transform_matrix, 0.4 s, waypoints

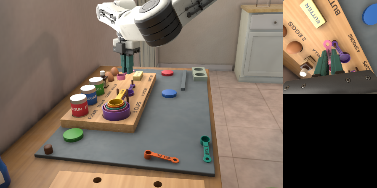R 761 -100 113, 2 2 -100, -92 39 -1, 12. Base. Camera 502 810 436, 20 -89 -41, -98 -20 -4
matrix: -0.392 -0.920 0.016 0.761 -0.919 0.393 0.020 -0.100 -0.025 -0.007 -1.000 0.113; gripper: 0.012
base: 0.000 0.000 0.000

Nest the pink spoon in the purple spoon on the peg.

matrix: -0.099 -0.995 -0.001 0.747 -0.995 0.099 0.010 -0.078 -0.010 0.002 -1.000 0.102; gripper: 0.009
